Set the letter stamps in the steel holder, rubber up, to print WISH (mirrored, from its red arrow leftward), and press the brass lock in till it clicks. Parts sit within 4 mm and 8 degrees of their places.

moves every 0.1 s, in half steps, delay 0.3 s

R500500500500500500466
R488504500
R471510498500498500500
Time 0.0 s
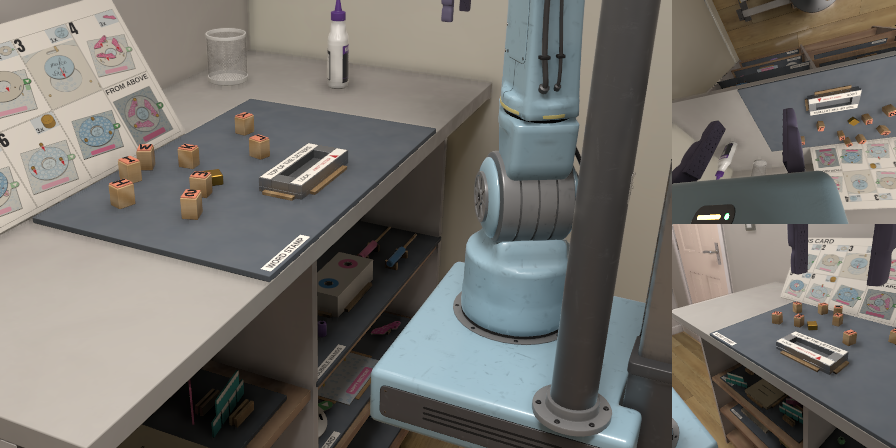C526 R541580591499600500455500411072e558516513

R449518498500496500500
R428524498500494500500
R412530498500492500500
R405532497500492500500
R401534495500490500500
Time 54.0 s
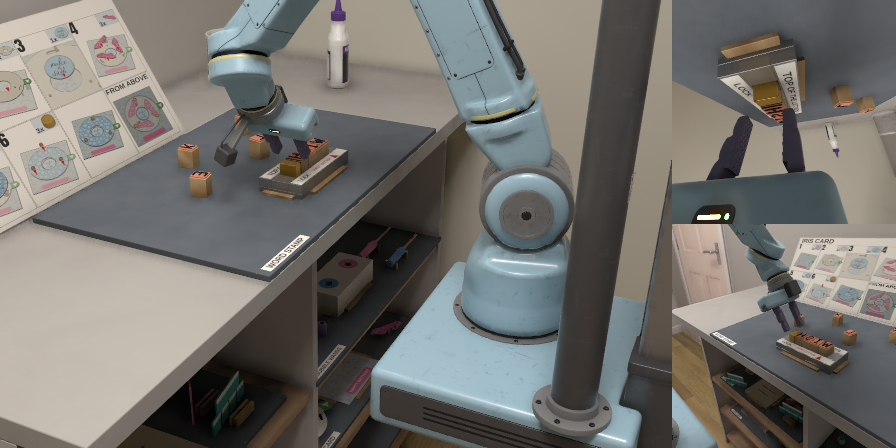C526 R477624572521586545411499545037e520525523

R513440502464498517500
R508454502473500513500
R505470502480500509500
R504486503
hold
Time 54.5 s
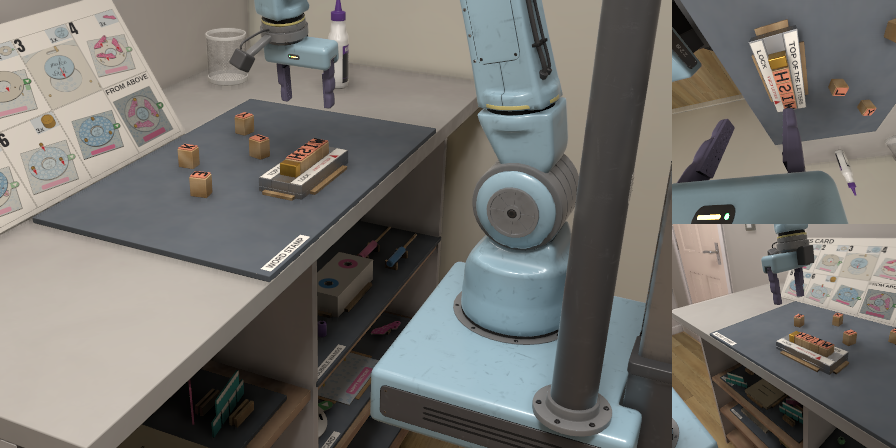C526 R481604573504600509411499545060e538519525

R500500500500500500500
hold
hold
hold
hold
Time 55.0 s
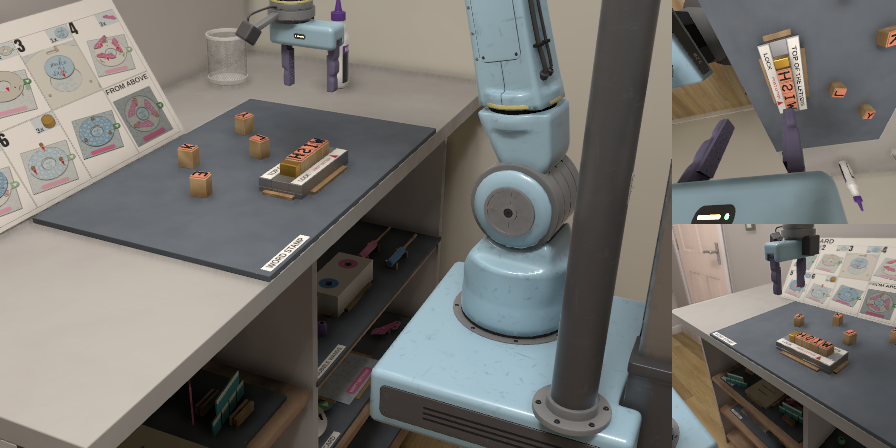C526 R481600573500600500411500545060e540519525

hold
hold
hold
hold
hold
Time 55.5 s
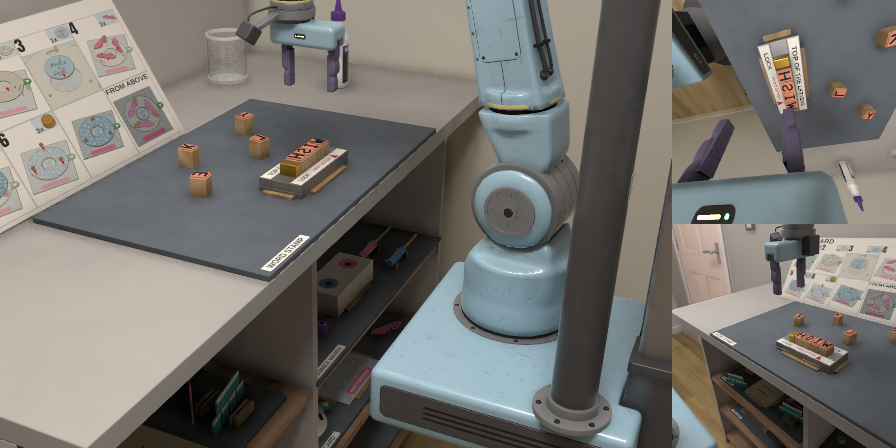C526 R482600573499600500411500545060e540519525

done
